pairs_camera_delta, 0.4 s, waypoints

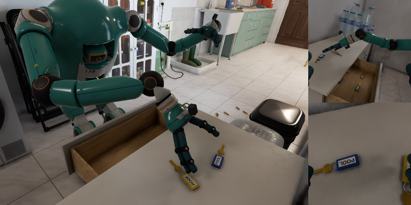R 138 130 554, 63 78 3, -62 52 -58, 126, tips 0 -75 146, 12 74 147, -12 74 147. L 215 -292 878, -45 48 -75, -87 -42 26, 126, tips 0 75 145, 12 -74 147, -12 -74 147. Camera 592, 6 -87 -50

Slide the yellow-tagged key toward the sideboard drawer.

R: position x=+1 y=+4 z=+0 rotation rx=+0.0 ry=+0.1 rz=-0.1 thumb thumb_x=+0 thumb_y=+0 thumb_z=+0 index index_x=+0 index_y=+0 index_z=+0 middle middle_x=+0 middle_y=+0 middle_z=+0 | L: position x=+0 y=+0 z=+0
